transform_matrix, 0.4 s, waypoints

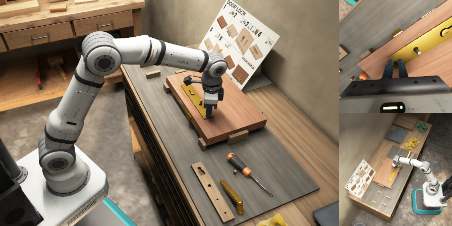R 558 -267 102, 1 0 -100, 80 60 0, 14. Camera -129 -703 886, 52 49 -70, 68 -73 0
matrix: -0.601 0.799 0.009 0.558 0.799 0.601 -0.005 -0.267 -0.009 0.004 -1.000 0.102; gripper: 0.014

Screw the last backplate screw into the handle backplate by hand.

matrix: -0.765 0.643 0.010 0.558 0.643 0.765 -0.003 -0.267 -0.009 0.004 -1.000 0.103
